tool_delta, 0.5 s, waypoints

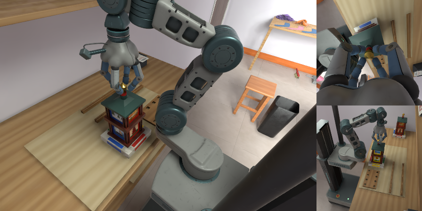R -94 351 464, 0 100 0, 18 0 98, 34, tips 0 -26 157, 27 0 158, 0 27 157, -27 0 158. Base. Camera 655, 5 68 73, 100 -8 0

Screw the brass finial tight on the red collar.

R500500500500500377501t500499501i500500500m500500500r500500500 B500500500
